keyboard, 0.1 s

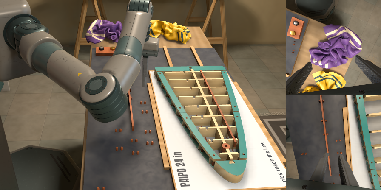R 8 612 984, 1 100 0, 99 -1 -16, 30. L -133 514 1677, 0 100 0, -58 0 81, 128. Base. Camera 1620, 2 56 83, 100 -4 0

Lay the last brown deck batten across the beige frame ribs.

R> a5 q3
